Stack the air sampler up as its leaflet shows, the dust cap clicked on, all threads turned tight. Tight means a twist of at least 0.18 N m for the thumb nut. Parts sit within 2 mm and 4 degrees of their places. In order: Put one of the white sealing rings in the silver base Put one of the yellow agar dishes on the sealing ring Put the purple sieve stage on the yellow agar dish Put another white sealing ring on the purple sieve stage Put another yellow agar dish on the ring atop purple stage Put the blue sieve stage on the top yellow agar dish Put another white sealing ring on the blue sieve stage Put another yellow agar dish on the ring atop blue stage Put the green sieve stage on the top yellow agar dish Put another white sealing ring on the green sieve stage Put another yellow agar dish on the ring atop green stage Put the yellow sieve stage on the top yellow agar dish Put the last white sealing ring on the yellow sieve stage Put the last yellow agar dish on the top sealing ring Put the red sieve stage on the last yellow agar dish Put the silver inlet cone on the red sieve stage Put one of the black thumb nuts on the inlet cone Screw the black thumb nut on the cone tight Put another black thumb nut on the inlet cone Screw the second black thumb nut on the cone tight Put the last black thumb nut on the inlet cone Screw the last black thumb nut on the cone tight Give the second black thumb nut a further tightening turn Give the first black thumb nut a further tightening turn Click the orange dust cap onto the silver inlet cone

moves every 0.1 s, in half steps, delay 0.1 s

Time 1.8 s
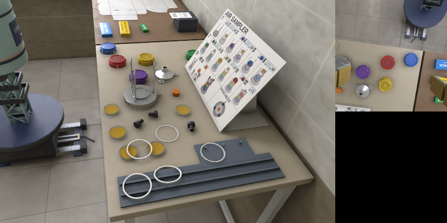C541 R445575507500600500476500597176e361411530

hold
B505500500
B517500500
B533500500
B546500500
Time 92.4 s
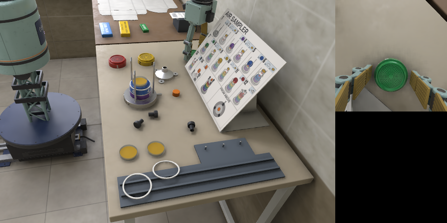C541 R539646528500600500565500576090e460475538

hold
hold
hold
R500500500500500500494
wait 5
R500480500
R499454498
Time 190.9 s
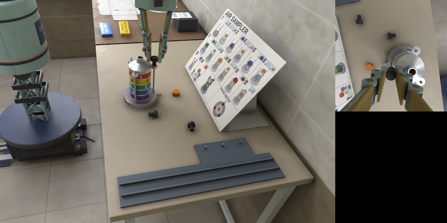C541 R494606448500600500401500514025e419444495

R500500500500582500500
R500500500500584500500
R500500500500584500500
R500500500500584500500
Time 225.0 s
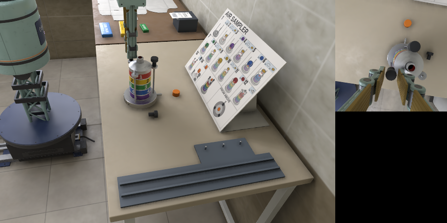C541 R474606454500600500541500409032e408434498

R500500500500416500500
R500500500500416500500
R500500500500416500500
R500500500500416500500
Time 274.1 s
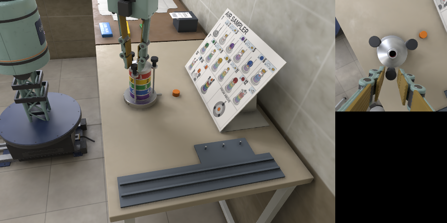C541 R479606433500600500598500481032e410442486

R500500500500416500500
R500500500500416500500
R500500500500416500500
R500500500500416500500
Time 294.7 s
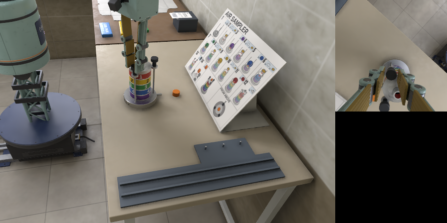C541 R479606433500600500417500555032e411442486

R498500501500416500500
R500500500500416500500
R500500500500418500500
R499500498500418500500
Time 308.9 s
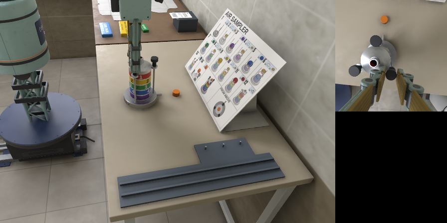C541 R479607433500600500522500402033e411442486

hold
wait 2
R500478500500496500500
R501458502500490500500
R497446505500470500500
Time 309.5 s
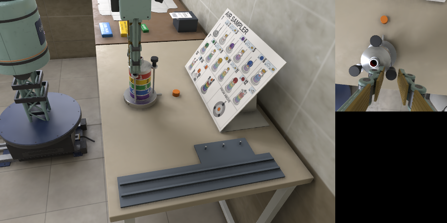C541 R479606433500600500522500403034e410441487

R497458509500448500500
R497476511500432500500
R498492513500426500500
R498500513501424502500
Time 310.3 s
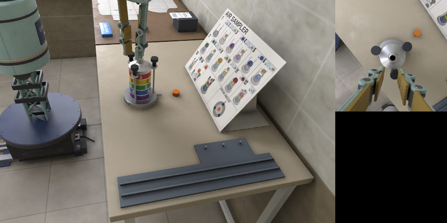C541 R478596437500600499589500455034e406435492

R498502513501422502500
R496500516500422500500
R496500516500424500500
R496498514500424500500
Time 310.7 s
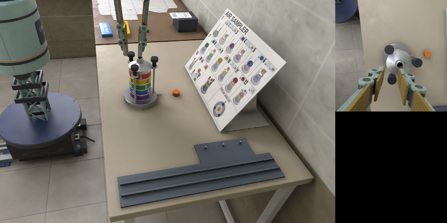C541 R477597440500600500600500509034e406434493

R498498513500424500500
R498500513501424502500
R496500514501424502500
R496500514500424500500
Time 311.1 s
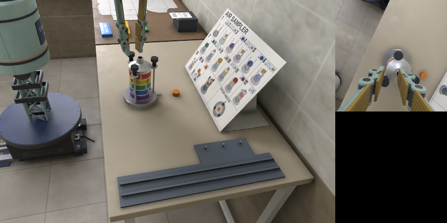C541 R476597443500600500576500565034e405433495

R496500514500424500500
R498500513500424500500
R498500513500424500500
R496500514500424500500
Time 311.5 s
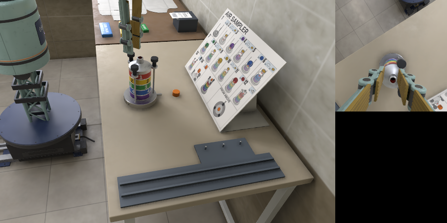C541 R476597446500600500531500595034e405432497

R496500514501424502500
R496500514501422502500
R496500514500422500500
R496500514500424500500
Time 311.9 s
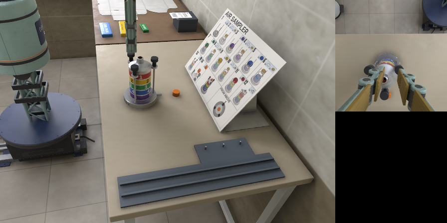C541 R475596448500600500483500598034e404431498

R498500513500424500500
R498500513500424500500
R496502514500424500500
R498518513501430502500
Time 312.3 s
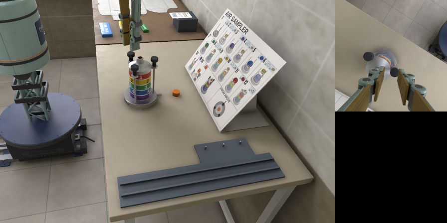C541 R474597452500600499429501570034e404430500

R497536511501440502500
R498550507502462501500
R499546502502482499500
R500530500
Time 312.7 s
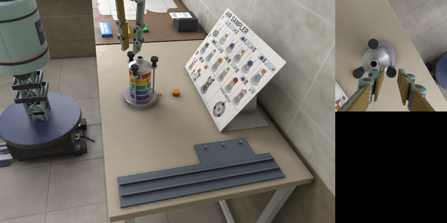C541 R474604454499600500408499540034e408434498

hold
hold
hold
R502500499500500500480
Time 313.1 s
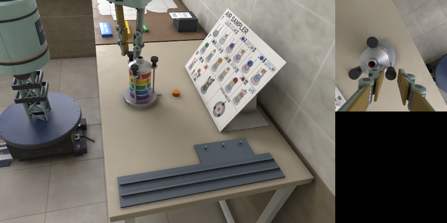C541 R474606454500600500408500539034e408434498

hold
R500500500
hold
hold
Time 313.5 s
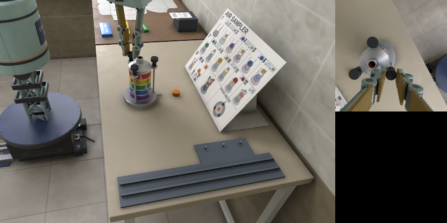C541 R474606454500600500408500539025e408434498

hold
R500500500500506500500
R500500500500534500500
R500500500500566500500
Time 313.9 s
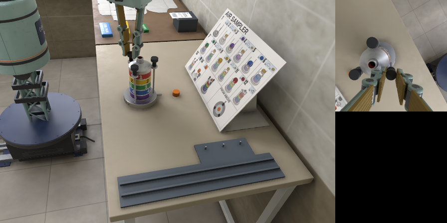C541 R474606454500600500409500542024e408434498

R500500500500584500500
R500500500500586500500
R500500500500586500500
R500500500500588500500
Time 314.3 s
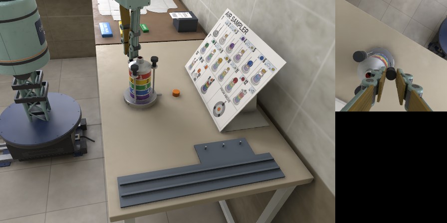C541 R474606454500600500454500589024e408434498

R500500500498588501500
R500500500498586501500
R500500500500586500500
R500500500500588500500
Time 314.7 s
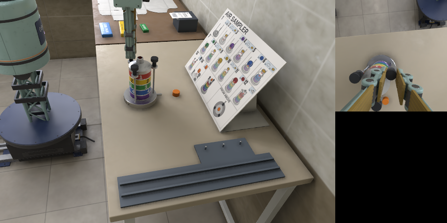C541 R474606454500600500506500600024e408434498

R500500500500588500500
R500500500500588500500
R500500500500588500500
R500500500500588500500
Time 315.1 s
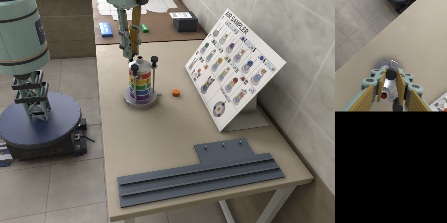C541 R474607454500600500569500573024e408434498

R500500500500588500500
R500500500500588500500
R500500500500588500500
R500500500500588500500
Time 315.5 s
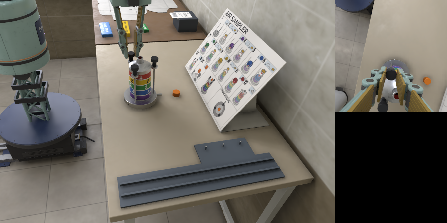C541 R474607454500600500598500519024e408434498

R500500500500588500500
R500500500500588500500
R500500500500588500500
R500500500500588500500
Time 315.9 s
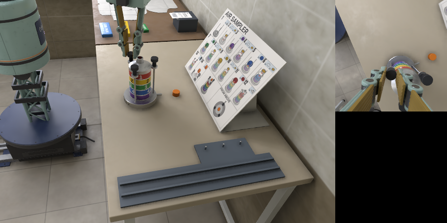C541 R474607454500600500594500467025e408434498

R500500500500588500500
R500500500500590500500
R500500500500590500500
R500500500500584500500
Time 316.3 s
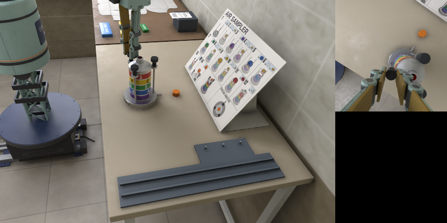C541 R474607454500600500551500414025e408434498

R500500500500554500500
R500500500500522500500
hold
hold
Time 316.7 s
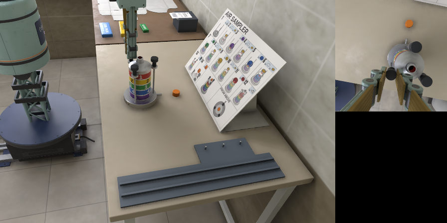C541 R474607454500600500529500404024e408434498

R502500499500502500510
R502500499500502500509
hold
R500500500
hold
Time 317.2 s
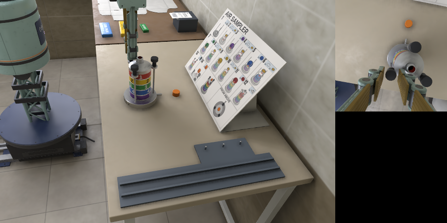C541 R474607454500600500529500404035e408434498

hold
hold
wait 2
R500478500500498500500
R502458499500490500500
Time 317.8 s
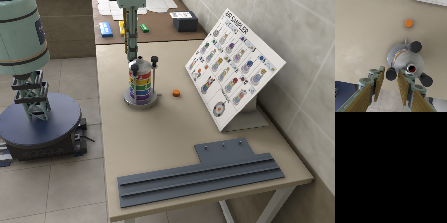C541 R474607454500600500529500404034e408434498

R506448498500472500500
R510458497500450500500
R513476496501436502500
R514490498500428500500
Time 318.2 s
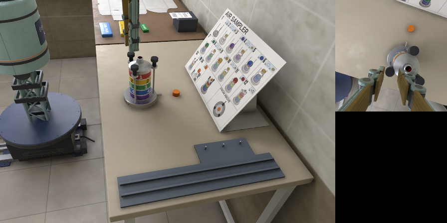C541 R475597453500600500552500414034e405430501

R515502495500426500500
R513502496500426500500
R513498496500426500500
R515500495500426500500
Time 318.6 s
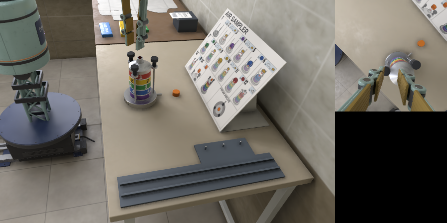C541 R478596452500600500588500452034e406432500

R515500495500426500500
R516502497500426500500
R516502497500426500500
R515500495499426498500
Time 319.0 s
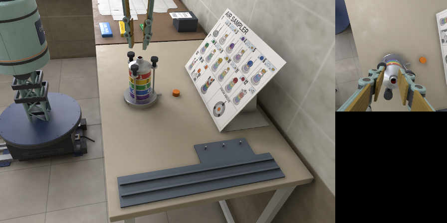C541 R481597452500600500600500504034e408433499

R513498496499426498500
R513498496500426500500
R515500495500426500500
R515502495500426500500
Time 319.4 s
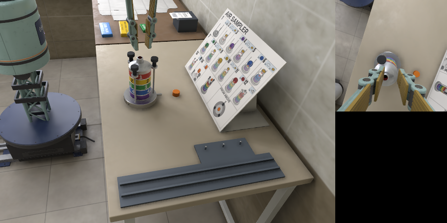C541 R484596451500600500587500548034e409434499

R513500496499426498500
R515500495499426498500
R515500495500426500500
R515502495500426500500
